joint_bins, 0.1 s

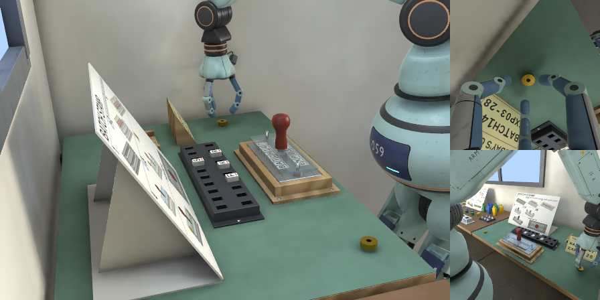R joints 45 38 101 9 36 -153, 346 -364 868, 0 0 -100, -20 98 0, 53, tips 0 -35 146, 30 17 147, -30 17 147. Torso joints 283. Base. Camera 741 941 1307, -27 -88 -38, -95 32 -5

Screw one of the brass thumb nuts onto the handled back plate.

128 131 130 129 123 127 82 128 130 128 126 127 128 130 127 128 128 128 128 128
